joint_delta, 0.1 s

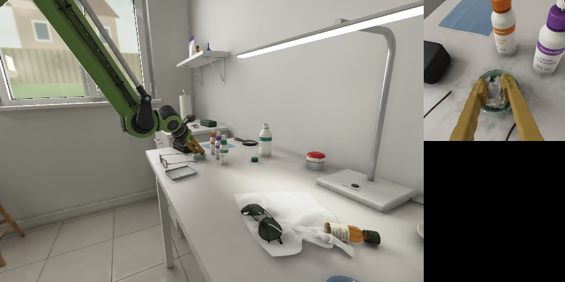R joints 36 43 152 -152 -49 -39, 768 -409 40, 73 -9 -68, -13 -99 0, 18. Torso joints 184. Camera -12 -766 293, 91 34 -24, 34 -94 -4

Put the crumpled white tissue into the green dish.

hold
